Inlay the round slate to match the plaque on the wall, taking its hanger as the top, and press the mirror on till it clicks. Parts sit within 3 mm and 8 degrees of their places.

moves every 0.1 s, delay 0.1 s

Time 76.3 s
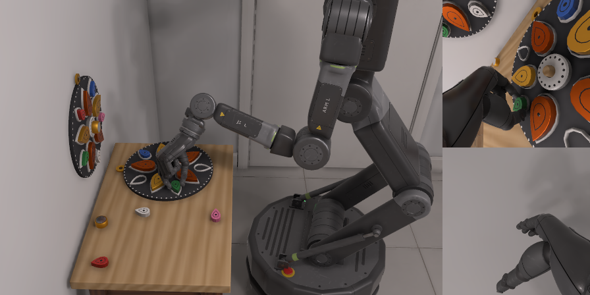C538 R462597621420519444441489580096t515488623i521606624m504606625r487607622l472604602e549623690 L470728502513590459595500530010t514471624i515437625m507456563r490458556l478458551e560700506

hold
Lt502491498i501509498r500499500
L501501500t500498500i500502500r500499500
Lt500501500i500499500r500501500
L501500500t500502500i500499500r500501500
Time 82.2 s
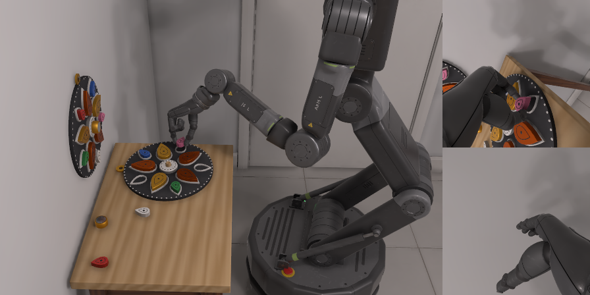C538 R462597621420519444441489580096t515488623i521606624m504606625r487607622l472604602e549623690 L470724545488592464595500468010t515472624i515438625m506456563r490458556l478458551e557700507

hold
hold
hold
L501505500500499500500
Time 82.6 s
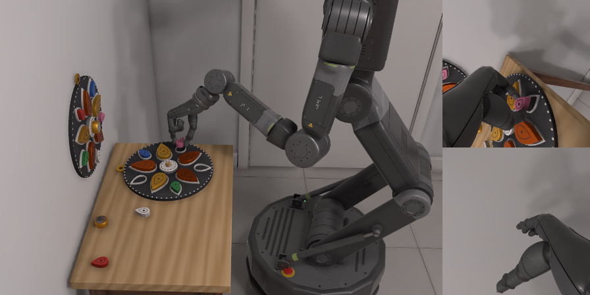C538 R462597621420519444441489580096t515488623i521606624m504606625r487607622l472604602e549623690 L470724545488592464595500468010t515472624i515438625m506456563r490458556l478458551e557700506

L501510500
L501509500
L500506499
hold
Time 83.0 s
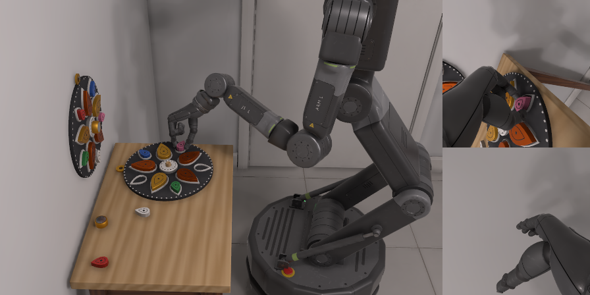C538 R462597621420519444441489580096t515488623i521606624m504606625r487607622l472604602e549623690 L470728545488592463595500468010t515472624i515438625m506456563r490458556l478458551e558700507

hold
hold
L500501500t501492498i501507498
Lt500499500i500500501
Lt500501500i500499500
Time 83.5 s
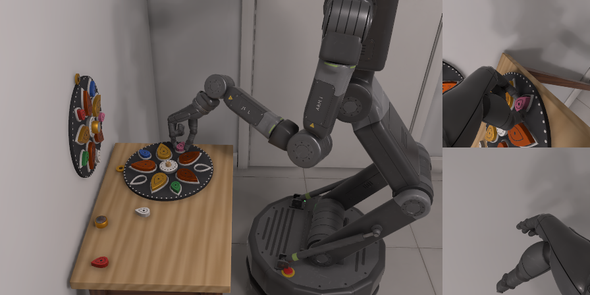C538 R463597621420519444441489580096t515488623i521606624m504606625r487607622l472604602e549623690 L470728545488592463595500468010t515472624i515438625m506456563r490458556l478458551e558700507

Lt500502500i500499500
L501498499t500502500i500498499
L501494499t500502500i500497500
L500483500t500507500i500489500m500500503r500500503l500501503
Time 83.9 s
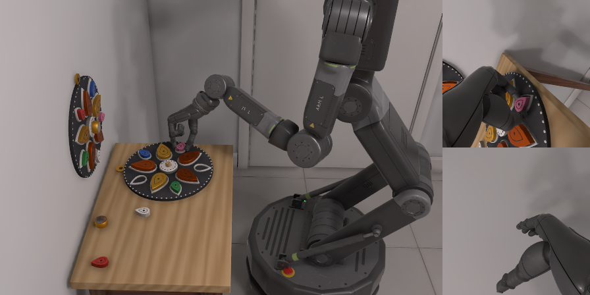C538 R462597621420519444441489580096t515488623i521606624m504606625r487607622l472604602e549623690 L470728545488592463595500468014t515475625i515436626m506456563r490458556l478458551e558700507

L499474498501498500500i500489500m500501504r500501504
L496475486502489500500i500492500m500500506r501503504l501502506
L491480471504478499500m500500506r500501505
L486485456508466499500m500500506l500500503e485497504
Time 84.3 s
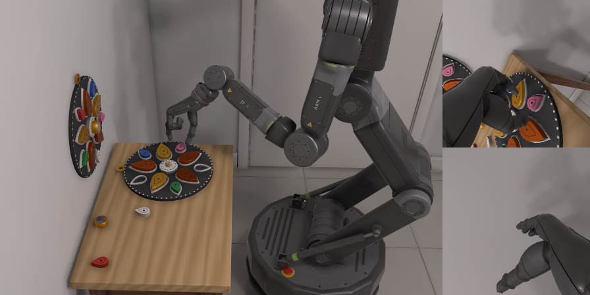C538 R462597621420519444441489580096t515488623i521606624m504606625r487607622l472604602e549623690 L469720542490593464597500475025t515481625i515425625m506456567r490459560l478460554e556700508

L483490444510458500500m500501505r500500504l500500502e480495499
L481493439509455502500r500500502l500500502e481495503
L482495439509454504500m500500502r500500502e481495509
L483498439509453506500e479494510
